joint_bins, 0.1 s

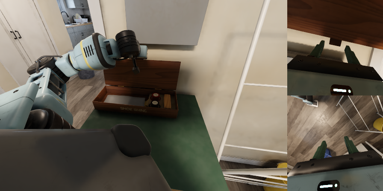R joints 123 63 -72 127 -79 104 -47, 403 -279 150, 1 0 -100, 93 37 1, 58. L joints 136 98 -85 125 -141 90 -108, 443 617 262, 54 70 -46, -80 61 -1, 66. Torso joints 333. Base. Head 61 36. Camera 179 77 448, 38 71 -59, 88 -48 0

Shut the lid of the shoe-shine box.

128 128 128 128 128 128 128 134 128 129 128 128 128 127 128 153 128 128 128 128 128 128
